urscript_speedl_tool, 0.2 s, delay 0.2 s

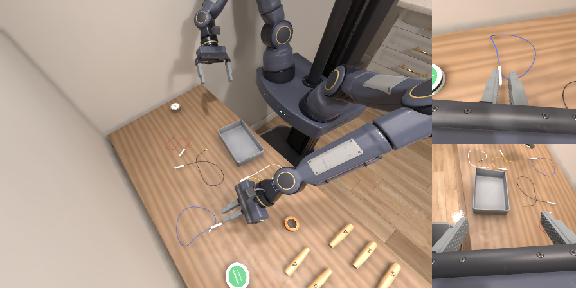R -39 503 643, 16 60 -79, -87 -29 -40, 110. L -21 621 155, -77 60 -22, -27 1 96, 14. Camera 701, -7 83 56, 100 8 0

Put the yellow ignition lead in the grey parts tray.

speedl(in_tool([0.000, 0.000, 0.000, 0.00, 0.00, 0.00]), a=5) # right
rq_move(0) # right
speedl(in_tool([-0.134, 0.029, -0.170, -0.54, -0.07, 0.41]), a=5) # left
rq_move(190) # left
